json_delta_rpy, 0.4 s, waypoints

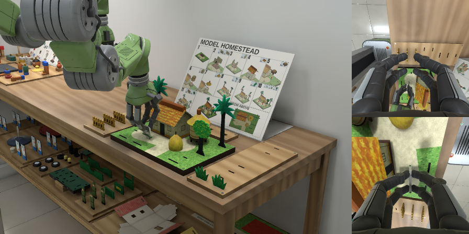R 459 61 56, 19 10 -98, -98 -2 -19, 0, tips 19 -6 146, 18 8 146, -18 7 146, -18 -8 145. L 472 302 187, 0 0 -100, 100 0 0, 12, tips 18 14 147, 18 -14 147, -18 -14 147, -18 14 147. Base. Camera -289 -874 535, 64 68 -35, 73 -69 0

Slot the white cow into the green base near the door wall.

{"right": {"position": {"x": 6.3, "y": 0.1, "z": -7.9}, "rotation": {"roll": 0.0, "pitch": -0.7, "yaw": -0.5}, "thumb": {"thumb_x": -0.1, "thumb_y": 24.3, "thumb_z": -15.6}, "index": {"index_x": 0.0, "index_y": -34.7, "index_z": -23.8}, "middle": {"middle_x": 0.0, "middle_y": -34.7, "middle_z": -23.6}, "ring": {"ring_x": 0.0, "ring_y": 33.2, "ring_z": -22.5}}, "left": {"position": {"x": -0.1, "y": 0.2, "z": 0.0}, "grip": 0.10, "thumb": {"thumb_x": 0.0, "thumb_y": -0.5, "thumb_z": -0.4}, "index": {"index_x": 0.0, "index_y": -0.3, "index_z": 0.1}, "middle": {"middle_x": 0.0, "middle_y": -0.1, "middle_z": 0.0}}, "base": {"forward": -0.3, "left": 0.0, "turn_left": 0.0}}
